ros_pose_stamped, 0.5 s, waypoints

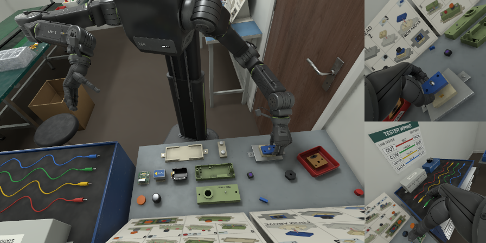R 481 -64 1190, 39 71 -58, 75 -61 -24, 81, tips 13 -10 103, 18 89 104, 3 90 105, -11 90 102, -24 88 86. L 242 548 854, 1 -3 -100, -91 -42 0, 29, tips 13 -19 104, 19 -61 105, 6 -61 105, -9 -35 47, -18 -35 43. Base. Camera 745 453 1563, -55 -35 -76, -40 91 -13
right_pose: {position: {x: 0.4805, y: -0.0638, z: 1.1902}, orientation: {x: -0.824, y: -0.332, z: -0.354, w: 0.291}}
right_gripper: {position: 0.0806}
right_thumb: {thumb_x: 0.0125, thumb_y: -0.0104, thumb_z: 0.1033}
right_index: {index_x: 0.0178, index_y: 0.0890, index_z: 0.1043}
right_middle: {middle_x: 0.0033, middle_y: 0.0896, middle_z: 0.1053}
right_ring: {ring_x: -0.0106, ring_y: 0.0899, ring_z: 0.1022}
right_little: {little_x: -0.0237, little_y: 0.0878, little_z: 0.0858}
left_pose: {position: {x: 0.2423, y: 0.5480, z: 0.8543}, orientation: {x: 0.844, y: -0.536, z: 0.013, w: 0.009}}
left_gripper: {position: 0.0291}
left_thumb: {thumb_x: 0.0127, thumb_y: -0.0189, thumb_z: 0.1041}
left_index: {index_x: 0.0195, index_y: -0.0606, index_z: 0.1051}
left_middle: {middle_x: 0.0056, middle_y: -0.0606, middle_z: 0.1047}
left_ring: {ring_x: -0.0089, ring_y: -0.0354, ring_z: 0.0471}
left_little: {little_x: -0.0184, little_y: -0.0354, little_z: 0.0429}
base: {forward: 0.0000, left: 0.0000, turn_left: 0.000}

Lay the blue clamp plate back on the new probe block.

right_pose: {position: {x: 0.4805, y: -0.0644, z: 1.1902}, orientation: {x: -0.824, y: -0.333, z: -0.355, w: 0.291}}
left_pose: {position: {x: 0.2423, y: 0.5480, z: 0.8423}, orientation: {x: 0.844, y: -0.536, z: 0.012, w: 0.008}}
left_gripper: {position: 0.0145}
left_thumb: {thumb_x: 0.0140, thumb_y: -0.0357, thumb_z: 0.1001}
left_index: {index_x: 0.0187, index_y: -0.0519, index_z: 0.1032}
left_middle: {middle_x: 0.0053, middle_y: -0.0522, middle_z: 0.1021}
left_ring: {ring_x: -0.0086, ring_y: -0.0351, ring_z: 0.0472}
left_little: {little_x: -0.0180, little_y: -0.0350, little_z: 0.0428}
base: {forward: 0.0001, left: 0.0002, turn_left: 0.000}
